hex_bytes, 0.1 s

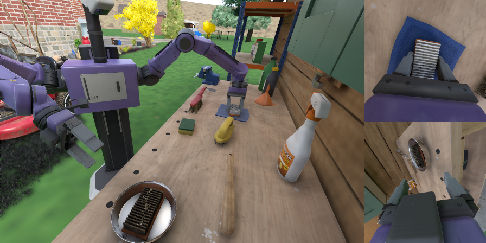R -220 298 321, 77 56 -32, -49 83 28, 94. L 313 389 828, -6 93 -37, -99 0 15, 59. Camera 1293, 2 50 86, 100 -5 0

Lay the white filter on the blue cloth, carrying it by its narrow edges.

8008008008008008000007FE7FF8058008008006C0
